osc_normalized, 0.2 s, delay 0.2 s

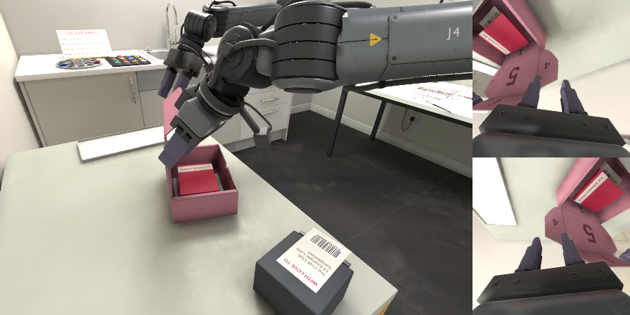R 374 -178 214, 50 31 -81, -58 82 -4, 40. L 391 147 213, 47 -36 -81, 66 75 5, 40. Base. Camera 421 552 441, -28 -81 -51, -95 30 4

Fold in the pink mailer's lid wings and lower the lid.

[0.005, 0.055, -0.074, 0.042, -0.025, -0.091, 0.15, 0.001, -0.057, -0.068, -0.033, -0.019, 0.101, 0.15, 0.000, 0.000, 0.000]
